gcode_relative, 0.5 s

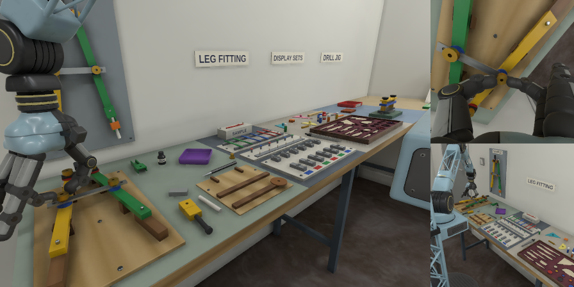R 650 506 59, -1 4 -100, -38 93 4, 17, tips 0 -22 158, 30 107 171, 0 18 159, -30 102 173. Camera 140 532 297, 71 -63 -33, -67 -74 -4

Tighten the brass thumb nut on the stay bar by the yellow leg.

G91 G1 X0.6 Y-0.7 Z-0.1 A-0.1 B0.1 C-52.0 S2.1
M100 (ring) 0.0 -4.1 2.2
